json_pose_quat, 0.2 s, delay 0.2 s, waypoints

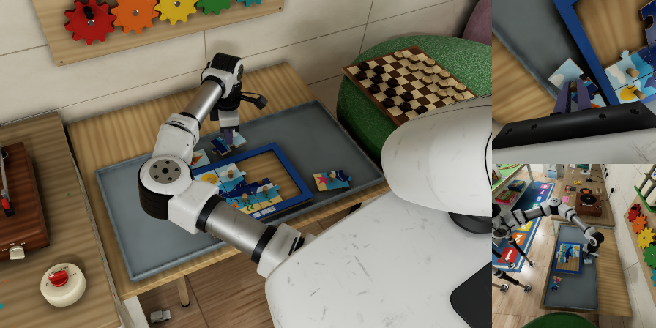R 794 -104 777, -1 0 -100, -89 45 1, 12. Base. Camera 94 321 1635, 53 -37 -76, -55 -83 2
{"arm": {"position": [0.794, -0.104, 0.777], "rotation": [0.005, 0.523, -0.852, 0.000], "gripper": 0.012}, "base": [0.000, 0.000, 0.000]}

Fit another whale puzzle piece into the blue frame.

{"arm": {"position": [0.779, -0.104, 0.796], "rotation": [0.008, 0.647, -0.763, -0.002], "gripper": 0.000}, "base": [0.001, -0.001, 0.000]}
